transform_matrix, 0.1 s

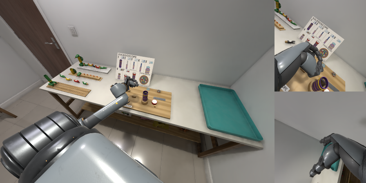R 398 -454 332, 69 71 14, 72 -68 -14, 96, tips 17 -13 122, 29 106 123, 6 107 125, -18 107 121. L 568 331 233, 73 -50 -47, -49 -86 16, 0, tips 17 -39 107, 24 -50 109, 6 -44 72, -13 -40 64. Base. Head 33 47. Camera 115 41 716, 57 37 -73, 54 -84 0
right matrix: 0.003 0.724 0.690 0.398 -0.197 -0.676 0.710 -0.454 0.980 -0.137 0.141 0.332; gripper: 0.096; thumb: 0.017 -0.013 0.122; index: 0.029 0.106 0.123; middle: 0.006 0.107 0.125; ring: -0.018 0.107 0.121
left matrix: 0.482 -0.490 0.726 0.568 -0.113 -0.857 -0.504 0.331 0.869 0.161 -0.468 0.233; gripper: 0.000; thumb: 0.017 -0.039 0.107; index: 0.024 -0.050 0.109; middle: 0.006 -0.044 0.072; ring: -0.013 -0.040 0.064
base: 0.000 0.000 0.000
head: 0.569 0.823

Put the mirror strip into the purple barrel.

right matrix: 0.004 0.724 0.690 0.400 -0.196 -0.676 0.710 -0.452 0.981 -0.138 0.139 0.332
left matrix: 0.483 -0.491 0.725 0.569 -0.112 -0.856 -0.505 0.332 0.868 0.163 -0.468 0.232; thumb: 0.017 -0.041 0.106; index: 0.024 -0.049 0.108; middle: 0.006 -0.044 0.069; ring: -0.013 -0.040 0.062
base: 0.027 0.001 0.102
